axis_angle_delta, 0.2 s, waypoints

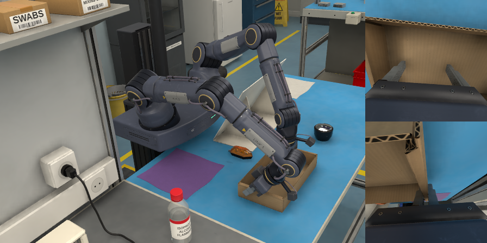R 492 -190 37, -67 -2 -74, 4 -100 -1, 8. L 528 17 15, 0 0 -100, 5 -100 0, 99. Base. Camera 1032 -1103 880, -59 66 -47, 77 63 -8

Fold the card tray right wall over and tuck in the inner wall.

right position: -0.1 0.2 -0.2; rotation: 0.27 -0.07 0.96 0.6; gripper: 0.7
left position: -0.3 0.0 -1.2; rotation: -0.47 0.79 0.39 0.4; gripper: 9.9
base: 0.0 0.0 0.0
